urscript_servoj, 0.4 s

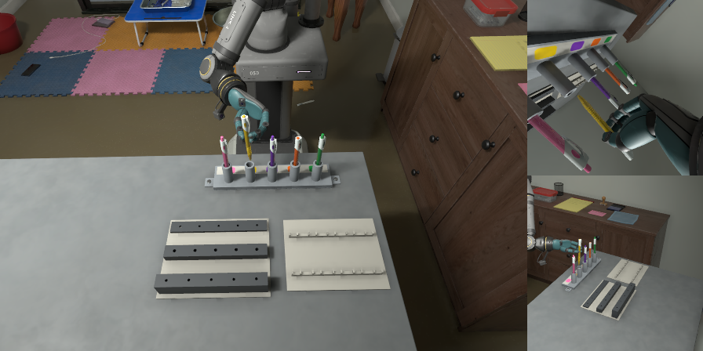R joints -18 41 -43 115 -39 -84 -49, 603 -51 147, 99 -16 0, 16 99 0, 6, tips 13 29 104, 20 48 105, 5 47 105. Torso joints 528. Base. Camera 1063 -21 602, -62 0 -79, 2 100 -2
servoj([-0.3116, 0.7211, -0.7505, 2.0116, -0.6886, -1.4647, -0.8634])
rq_move(237)
set_thumb([0.013, 0.029, 0.104])
set_index([0.020, 0.048, 0.105])
set_middle([0.005, 0.047, 0.105])
set_torso([0.528])
set_base([0.000, 0.000, 0.0000])

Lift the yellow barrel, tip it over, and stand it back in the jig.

servoj([-0.3458, 0.6178, -0.7941, 2.1478, -0.7428, -1.4932, -0.9038])
rq_move(255)
set_thumb([0.014, 0.036, 0.103])
set_index([0.019, 0.045, 0.104])
set_middle([0.005, 0.044, 0.104])
